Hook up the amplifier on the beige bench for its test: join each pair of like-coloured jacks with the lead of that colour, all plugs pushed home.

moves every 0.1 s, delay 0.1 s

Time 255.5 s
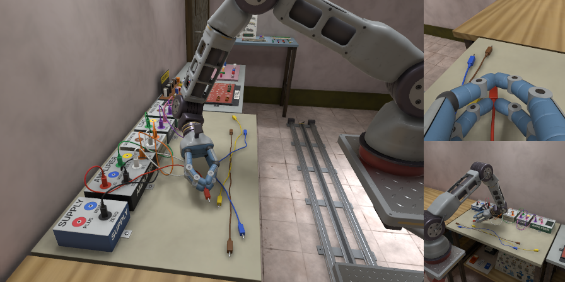C529 R496609394523551417403500474000t518497646i518505646m482507646r482491647e530494428

R480459480517501503500
R476463477518501503500
R473469476518501504500
R472474477518502504500
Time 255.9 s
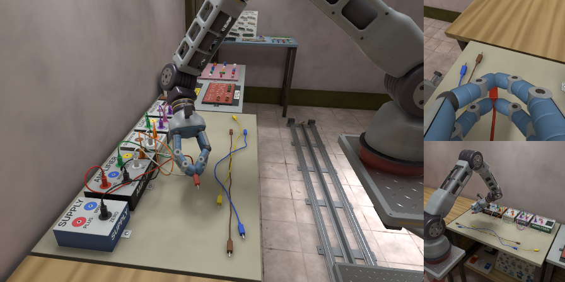C529 R488594386519570431403502476000t518497646i518505646m482507646r482491647e538478414

R471478477519502504500
R470481477519501504500
R469485478519501504500
R468488479518502504500
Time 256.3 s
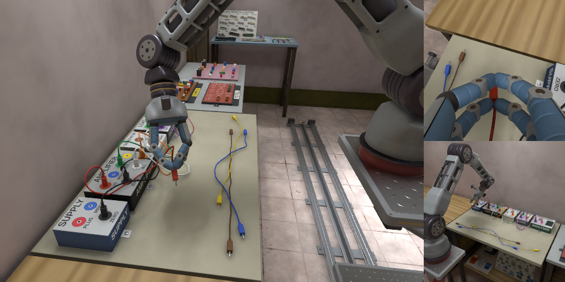C529 R476585377513587452402503478000t518497646i518505646m482507646r482491647e542473402

R468490480519502504500
R468493481519501504500
R468496481519501504500
R468498483519501504500
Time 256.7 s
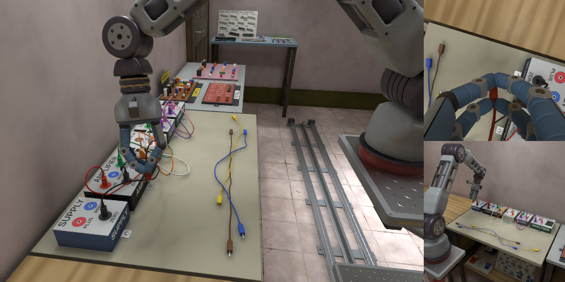C529 R462582370507597476402503481000t518497646i518505646m482507646r482491647e539476391

R467500484519502504500
R467502486519502504500
R467506487519501504500
R467508488518501504500
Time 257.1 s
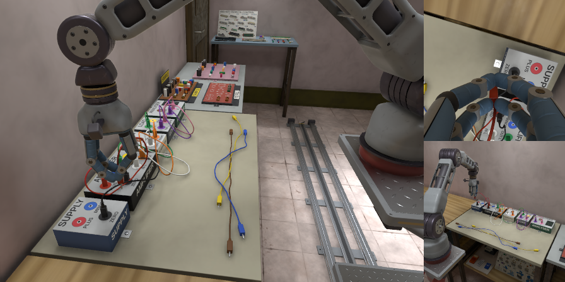C529 R449582364502600503401503484000t518497646i518505646m482507646r482491647e533487380

R467511489518501505500
R468512490518501504500
R471514492516501504500
R475516494514501503500
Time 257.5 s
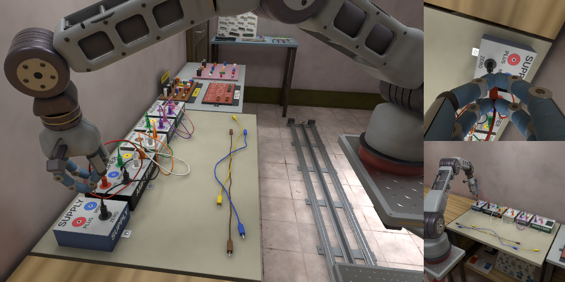C529 R435586360497596527401501486000t518497646i518505646m482507646r482491647e524508369

R481515495509501502500
R486514495505500501500
R492508498
hold
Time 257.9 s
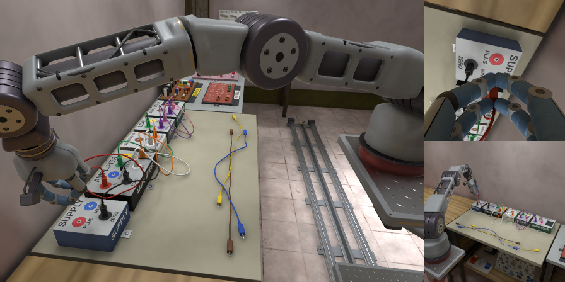C529 R428592359495592538401500487000t518497646i518505646m482507646r482491647e520526365

hold
hold
R500504498
R500508495
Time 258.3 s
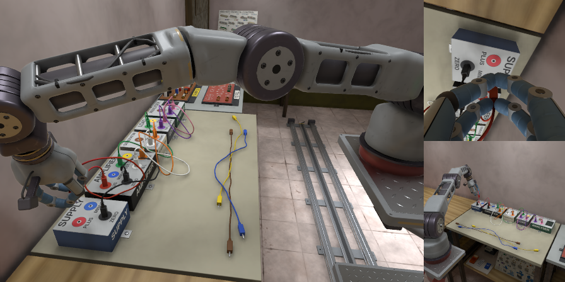C529 R428592359495592538401500487000t518497646i518505646m482507646r482491647e520527365

R500513493
R501515494
R501515496
R501513497
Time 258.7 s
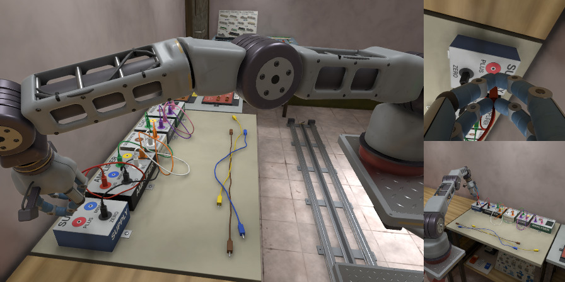C529 R428597357495592538401500487000t518497646i518505646m482507646r482491647e520531364

R500511498
R500508499
R499506500
R500506500
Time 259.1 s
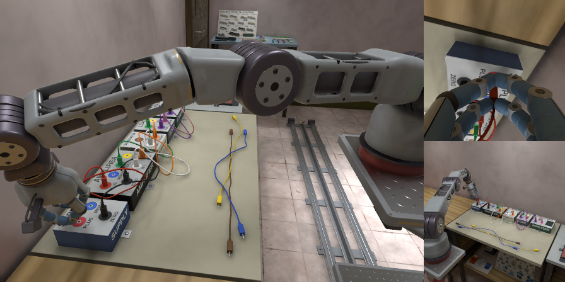C529 R428602356495592538401500487000t518497646i518505646m482507646r482491647e520533364

R500507500
R500507500
hold
hold
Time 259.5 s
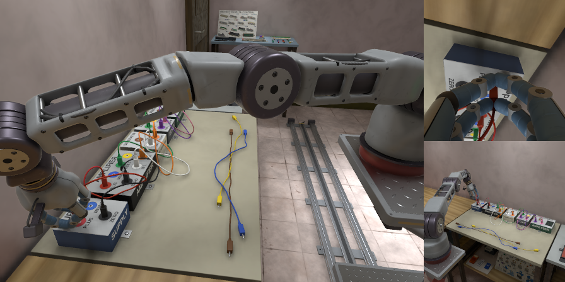C529 R428603356495592538401500487000t518497646i518505646m482507646r482491647e520534363

R500504501
hold
R500504501500500500500
hold
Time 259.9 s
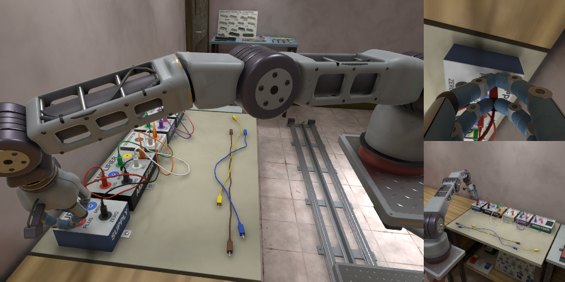C529 R428603356495592538401500487000t518497646i518505646m482507646r482491647e520534363

R500506501
R499507501
R499507501
hold
R500504501
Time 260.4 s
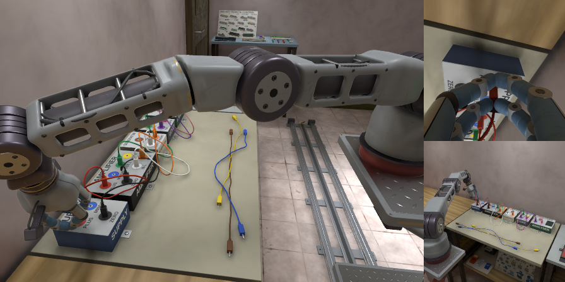C529 R428604356495592538401500487000t518497646i518505646m482507646r482491647e520536363

hold
hold
R500506501
R500509502
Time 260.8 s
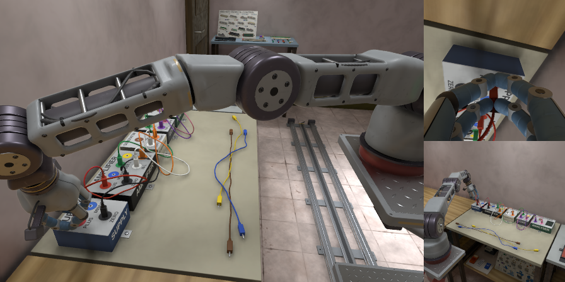C529 R428604356495592538401500487000t518497646i518505646m482507646r482491647e520535363

R500511502
R500513502
R500514502
R500515503
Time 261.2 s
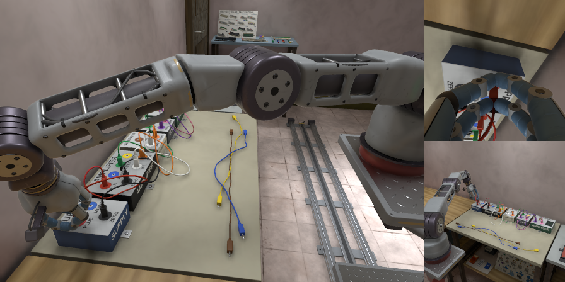C529 R428605356494592539401500487000t518497646i518505646m482507646r482491647e520535363

R500513503m500455462
R500513502
R500513501
R501513500
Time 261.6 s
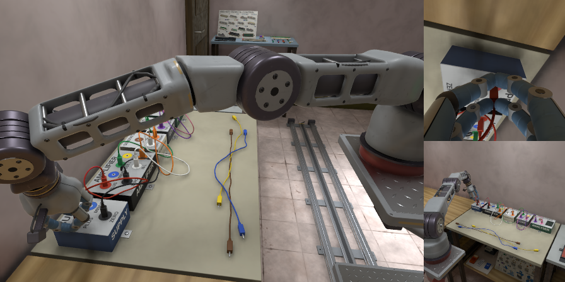C529 R428606356494592539401499487000t518497646i518505646m482507646r482491647e520535363

R500513500
hold
R499513502
R500512504
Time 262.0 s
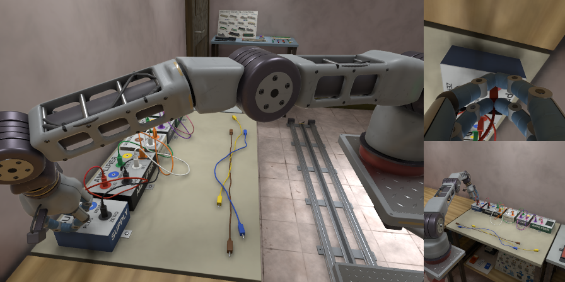C529 R428606356494592539401500487000t518497646i518505646m482507646r482491647e520536363

R499508503
R499504501
hold
R499504501
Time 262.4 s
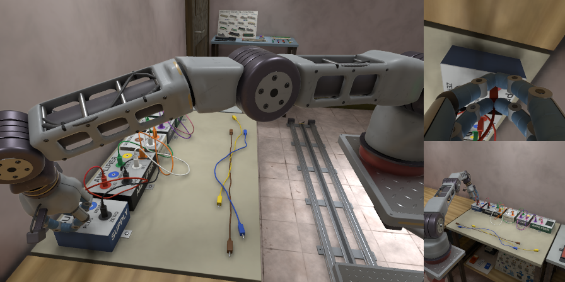C529 R428606356495592539401500487000t518497646i518505646m482507646r482491647e520535363

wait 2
R499502501t500529479i500458466m500458467r500544466
R499501501t500513491i500476484m500476485r500526484
Rt500493499i500502497m500501497r500501497
R499500501t500486501i500512500m500511500r500491500
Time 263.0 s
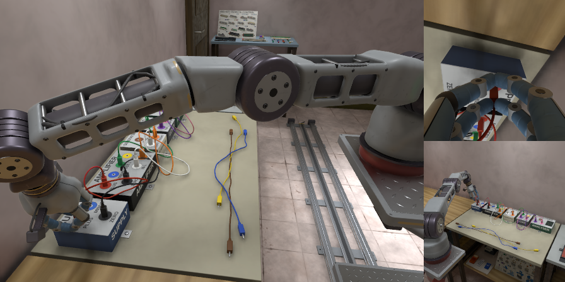C529 R428606356495592538401500487000t518494645i518505645m482507646r482491646e520535364

R499499501i500513501m500513501r500490500
R499496500m500512502r500490501
R501490500m500504501r500496500
R502484500
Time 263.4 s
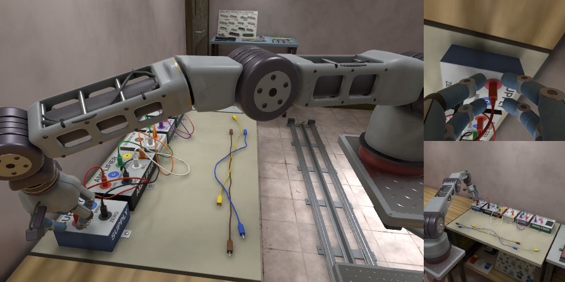C529 R428605356495592538401500487019t518483646i518517646m482519646r482480647e520534364

R504482500500497496500r500502500
R505486502500493492500m500499500
R507489505501490489500
R510488507501488487500
